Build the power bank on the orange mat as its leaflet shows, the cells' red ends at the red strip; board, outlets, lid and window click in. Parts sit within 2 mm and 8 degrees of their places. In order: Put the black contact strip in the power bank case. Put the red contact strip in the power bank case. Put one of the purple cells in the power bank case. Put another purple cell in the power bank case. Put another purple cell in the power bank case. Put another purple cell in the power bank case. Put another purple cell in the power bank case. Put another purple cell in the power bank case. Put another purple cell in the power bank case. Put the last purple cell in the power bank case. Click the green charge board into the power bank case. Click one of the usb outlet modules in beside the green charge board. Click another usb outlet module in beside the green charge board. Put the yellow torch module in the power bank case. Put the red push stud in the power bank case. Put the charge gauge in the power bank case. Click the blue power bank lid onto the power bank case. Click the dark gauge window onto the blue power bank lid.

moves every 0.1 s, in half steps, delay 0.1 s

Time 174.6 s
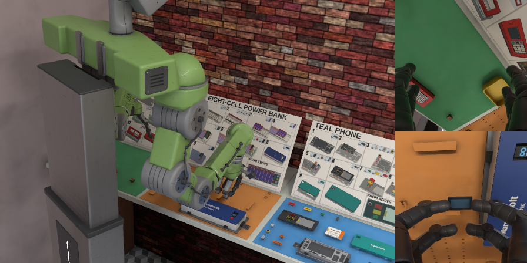C526 R537743613488599510448502415025t519479631i518520631m482514629r482487629e502695544 L441727701500600499596500528126t518574647i518426647m482426647r482574647e434684627

R508506406t500505498i500492497m500499499r500501499
R505508422
R503508439t500506497i500491496m500498499r500502499
R502506459m500498499r500502499
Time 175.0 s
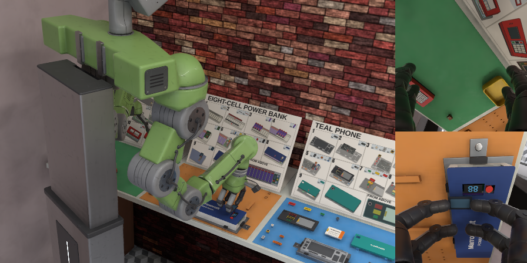C526 R538745596487599510448502414025t519479631i518520631m482513628r482487628e495695534 L441727701500600499596500528126t518574647i518426647m482426647r482574647e434684627

R503504477500500500500
hold
R500500496
Ri500492497m500501501r500499501
